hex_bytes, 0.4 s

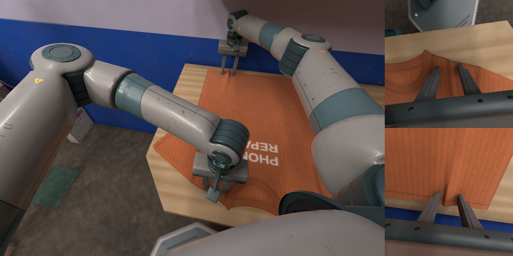R 189 530 789, 2 99 12, -98 0 19, 43. L 69 532 178, 1 100 0, -98 1 19, 44. Base. Head -20 52. Camera 1346, 0 79 61, 100 0 0

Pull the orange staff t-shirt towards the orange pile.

7FD80480080380B800B33803800801800800800B3B800800800800800
